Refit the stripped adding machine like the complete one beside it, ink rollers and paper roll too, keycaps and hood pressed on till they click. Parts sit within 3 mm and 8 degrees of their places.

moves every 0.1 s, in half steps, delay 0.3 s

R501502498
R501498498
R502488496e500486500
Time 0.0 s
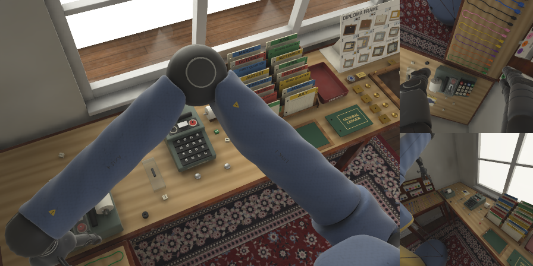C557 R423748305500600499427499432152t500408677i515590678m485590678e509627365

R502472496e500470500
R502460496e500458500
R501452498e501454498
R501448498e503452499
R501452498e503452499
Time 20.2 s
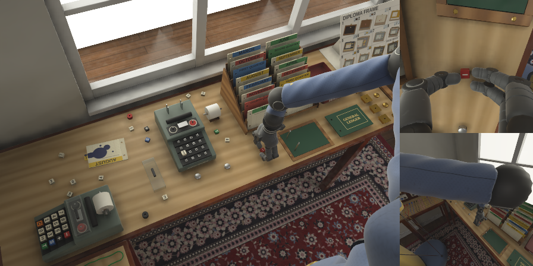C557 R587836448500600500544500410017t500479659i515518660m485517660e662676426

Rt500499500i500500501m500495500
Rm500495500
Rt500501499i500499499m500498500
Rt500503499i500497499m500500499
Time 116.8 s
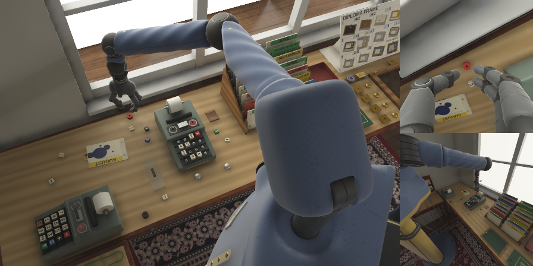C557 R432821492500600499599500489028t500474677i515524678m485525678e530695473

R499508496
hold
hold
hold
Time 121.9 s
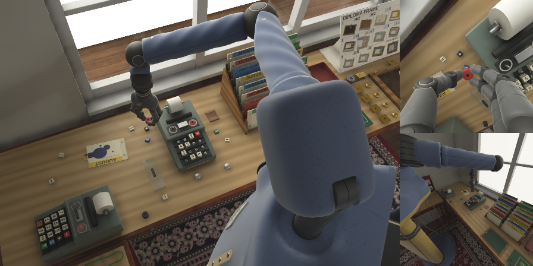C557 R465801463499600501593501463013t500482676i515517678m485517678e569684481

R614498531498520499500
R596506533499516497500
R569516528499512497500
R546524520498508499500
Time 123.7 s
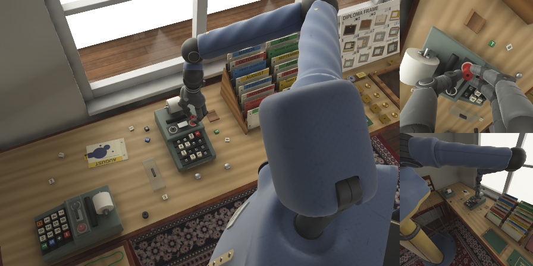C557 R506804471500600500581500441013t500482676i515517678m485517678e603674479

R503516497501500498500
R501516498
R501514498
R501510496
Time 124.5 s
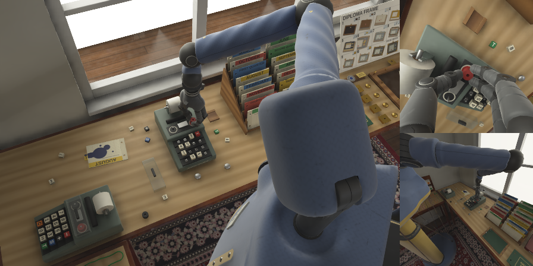C557 R507809471502600500581498441013t500482676i515517678m485517678e601676479

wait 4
Rt500503499i500497499m500498499
Rt500499500i500499500m500499500
Rt500498500i500502500m500502500
Rt500497500i500503500m500503500
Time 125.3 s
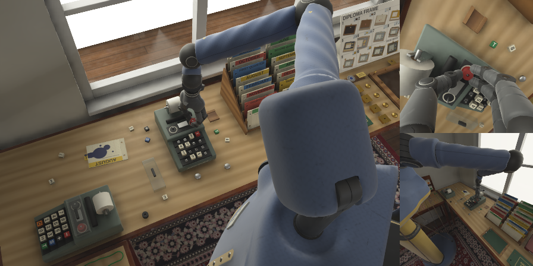C557 R507810471502600500581498441013t500482676i515517678m485517678e600677479

Rt500497500i500504500m500505500
Rt500495500i500506500m500506500
hold
hold
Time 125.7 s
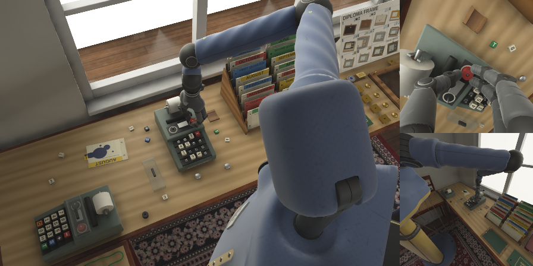C557 R507810471502600500581498441018t500479677i515519678m485519678e600677479

Ri500501500
hold
R501496498
R501486498
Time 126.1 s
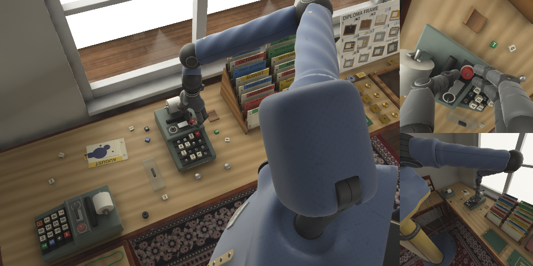C557 R507810471502600500581498441027t500474677i515524678m485524678e600677479

R501470496499500502500
R501456496
R503448497499500502500
R503446499
R501450498
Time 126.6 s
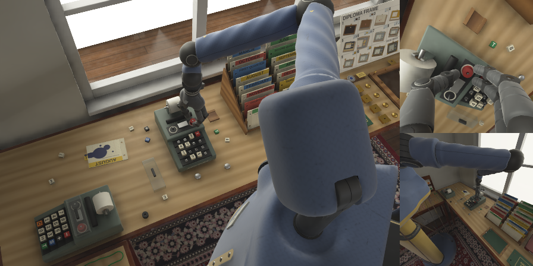C557 R507806471501600500581499441027t500474677i515524678m485524678e603674479

R499458497502500501500
R501468498
R501480498500500500500
R501490498
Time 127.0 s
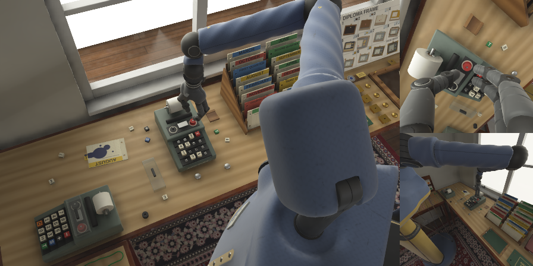C557 R507795471500600500581500441027t500474677i515524678m485524678e606670479

hold
hold
R501500496
hold
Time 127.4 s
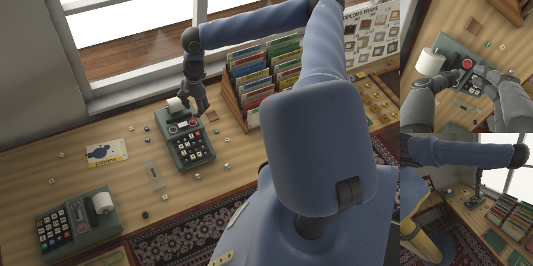C557 R507791472500600500581500441027t500474677i515524678m485524678e607669478

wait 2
Rt500497501i500503501m500504501
Rt500481506i500519505m500519505
Rt500461506i500541505m500541505
Rt500445500i500555500m500555500
Rt500453494i500543495m500542496
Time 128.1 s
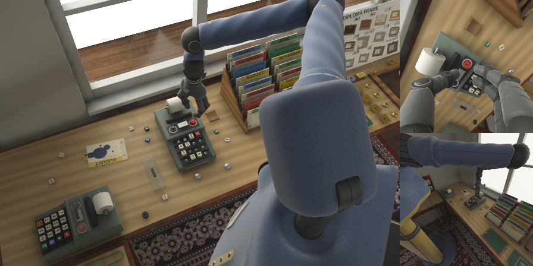C557 R507791471500600500581500441039t500468679i515530680m485530680e607669478

Ri500527494m500527494
Rt500488496
hold
Rt500499499
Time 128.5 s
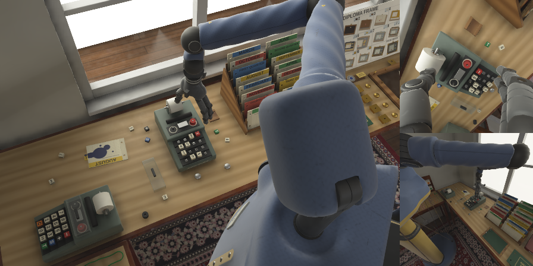C557 R507791471500600500581500441151t500411678i515585680m485585680e607669478

Rt500509500i500492500m500492500
R501500496500502500500t500513500i500488500m500488500
R506498496500504500500t500512500i500490499m500489499
R510498495500506500500t500509500i500491499m500490499
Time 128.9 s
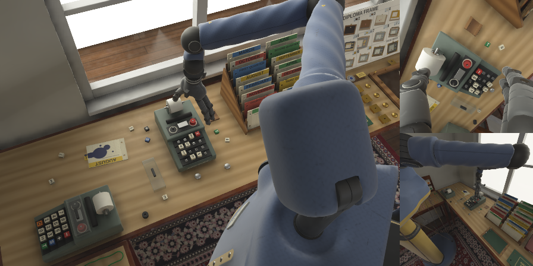C557 R507791471500600500581500441149t500413677i515585679m485584679e607669478

R515498494500510500500t500507500i500490500m500489500
R518498491500514500500t500506500i500489500m500488500
R520498490500516500500t500506500i500489500m500488500
R524498491500516500500t500507500i500489500m500488500
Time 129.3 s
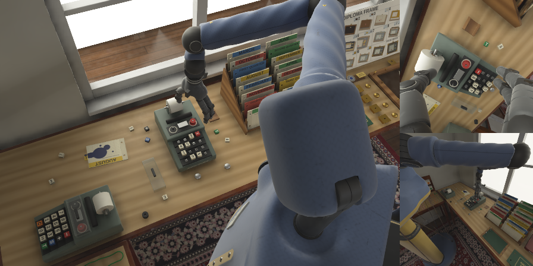C557 R509791471500600500577500436122t500426677i515571678m485570678e608669478

R524500491500516500500t500507500i500489500m500488500
R524502491500518500500t500508500i500489500m500488500
R524506491500518500500t500508500i500489500m500488497
R524508491500518500500t500509500i500488496m500488492
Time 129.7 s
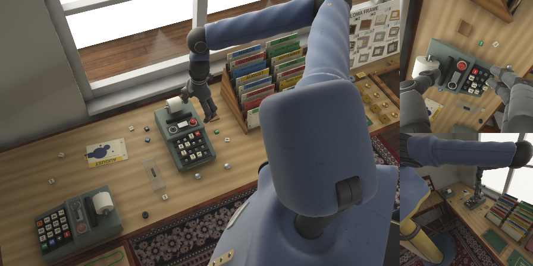C557 R513790470500600500570500429102t500433677i515559678m485557678e612667477

R524510491500518500500t500509500i500488491m500487486
R524514491500518500500t500509499i500487484m500488485
R524518491500516500500t500509498i500489486m500489490
R524520491500516500500t500511491i500490491m500497496
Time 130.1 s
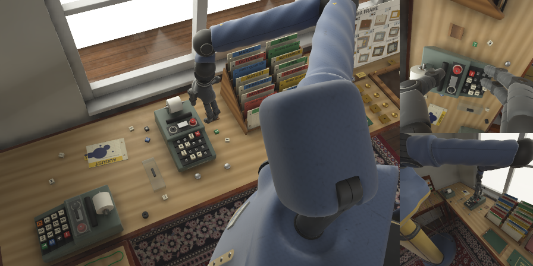C557 R518792468500600500560500420075t500443677i515543674m485540670e616665476

R524520491500518500500t500512487i500497497m500496499
R525522490500518500500t500512485i500496499
R525524490500518500500t500511490i500497500
R524524491500518500500t500509495
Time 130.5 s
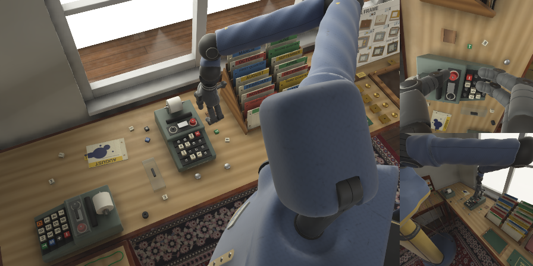C557 R523796467500600500549500413050t500458669i515531660m485531660e619664475

R524524491502518501500t500496505m500498500
R524526491502518501500t500494503m500499500
R524526491500518500500t500500498
R524526491500518500500t500504496
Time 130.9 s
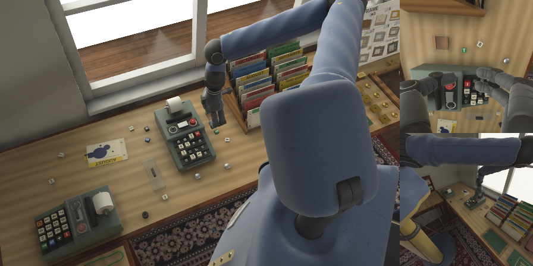C557 R528801466501600500537500407038t500468660i515528660m485528660e621663474

R524526491499516502500
R524526491499516502500t500503499
R525528490500518500500i500499500m500499500
R525530490500518500500t500504499i500497499m500498499
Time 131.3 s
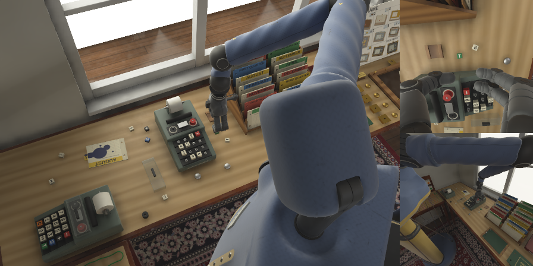C557 R534807465500600500523500403038t500468659i515528660m485527660e623663474

R524528491500518500500t500502500i500501500m500501500
R524528491500518500500i500501500
R524528491500518500500
R524528491500518500500
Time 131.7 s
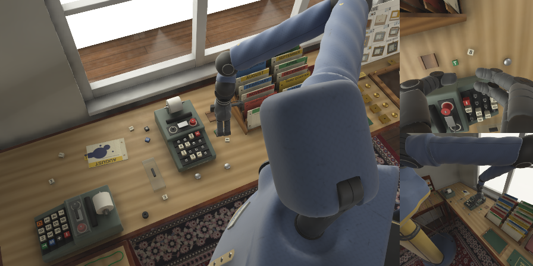C557 R538813463500600500512500401033t500471658i515527660m485527659e624662473

R522528493502516501500
R520528492502514501500
R515528493500512500500
R513528494500510500500
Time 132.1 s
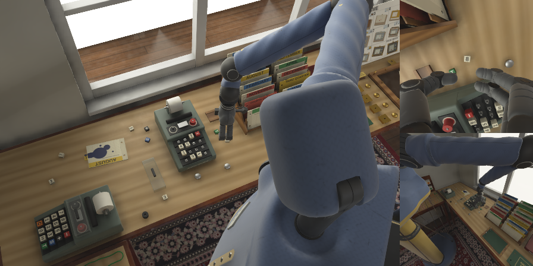C557 R543819462500600500499500400035t500471658i515528660m485528660e624663473

R508526494
R505524498
R503522499
R501518496
